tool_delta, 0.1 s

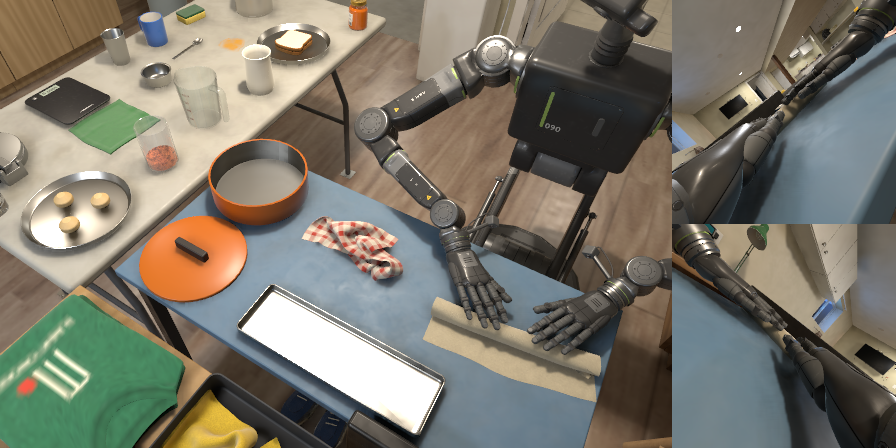R 318 960 572, 12 85 -51, 20 -53 -83, 31, tips 56 104 75, 27 144 96, 4 155 100, -18 146 97, -40 123 85. L 461 960 508, -46 85 -25, 75 53 41, 29, tips 55 -104 74, 27 -140 101, 4 -155 100, -18 -146 97, -40 -123 85. Base. Camera 1691, 0 76 65, 100 0 0

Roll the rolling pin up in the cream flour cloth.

R478523517501500500499t500500500i500499501m501498501r500500501l500500500 L478477518499500500500i500496495m500502501r500501501l500500500 B500500500
